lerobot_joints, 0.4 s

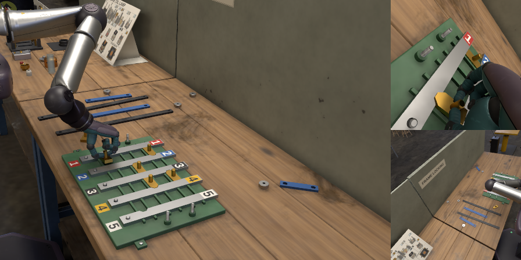R joints 6 88 -64 117 134 88 -143, 346 -308 32, 4 -17 -98, 99 12 2, 1, tips 17 34 106, 18 56 108, 7 45 63, -10 42 56, -22 41 51. Torso joints 769. Base. Camera -24 -1387 702, 47 76 -45, 86 -51 5
{"j1.pos": 6.3, "j2.pos": 87.6, "j3.pos": -64.3, "j4.pos": 117.0, "j5.pos": 133.7, "j6.pos": 88.3, "j7.pos": -143.1, "grip.pos": 2, "thumb_x.pos": 17.5, "thumb_y.pos": 34.2, "thumb_z.pos": 106.1, "index_x.pos": 18.5, "index_y.pos": 56.4, "index_z.pos": 108.2, "middle_x.pos": 6.7, "middle_y.pos": 44.9, "middle_z.pos": 62.7, "ring_x.pos": -9.9, "ring_y.pos": 42.1, "ring_z.pos": 56.2, "little_x.pos": -21.8, "little_y.pos": 41.3, "little_z.pos": 51.0, "t1.pos": 768.7, "forward.pos": 0.0, "left.pos": 0.0, "turn_left.pos": 0.0}

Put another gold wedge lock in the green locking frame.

{"j1.pos": 11.6, "j2.pos": 89.3, "j3.pos": -63.6, "j4.pos": 110.6, "j5.pos": 128.9, "j6.pos": 92.2, "j7.pos": -137.7, "grip.pos": 0, "thumb_x.pos": 18.0, "thumb_y.pos": 38.1, "thumb_z.pos": 103.9, "index_x.pos": 19.5, "index_y.pos": 51.3, "index_z.pos": 104.9, "middle_x.pos": 6.7, "middle_y.pos": 44.4, "middle_z.pos": 63.3, "ring_x.pos": -10.4, "ring_y.pos": 41.6, "ring_z.pos": 56.7, "little_x.pos": -21.4, "little_y.pos": 41.3, "little_z.pos": 51.0, "t1.pos": 774.4, "forward.pos": 0.0, "left.pos": 0.0, "turn_left.pos": 0.0}
